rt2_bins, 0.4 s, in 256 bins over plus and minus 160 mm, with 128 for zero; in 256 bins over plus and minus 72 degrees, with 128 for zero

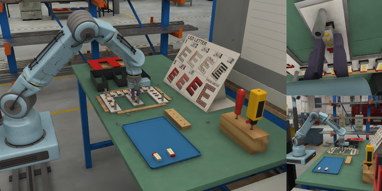R 573 26 29, 0 0 -100, -100 0 0, 14. Base. Camera 124 -1144 622, 35 83 -42, 92 -39 1

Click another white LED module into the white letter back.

0 128 128 121 128 128 128 255 128 128 128
